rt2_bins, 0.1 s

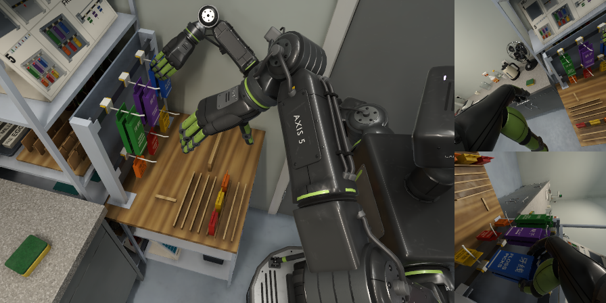R 614 -517 374, 68 -17 -72, 24 97 -1, 50, tips 15 14 124, 21 79 126, 4 79 125, -12 72 122, -28 75 109. L 422 -67 583, 0 0 -100, -100 0 0, 96, tips 15 12 123, 21 -106 124, 4 -106 125, -13 -107 122, -28 -104 102. Base. Camera 418 304 1044, -2 -59 -80, -100 -2 4

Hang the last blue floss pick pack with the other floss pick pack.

0 126 129 130 128 128 128 97 128 126 128 128 131 128 128 130 128 128 132 128 128 131 128 128 128 128 128 128 128 0 128 128 128 128 128 128 128 128 128 128 128 128 128 128 128 128 128 128
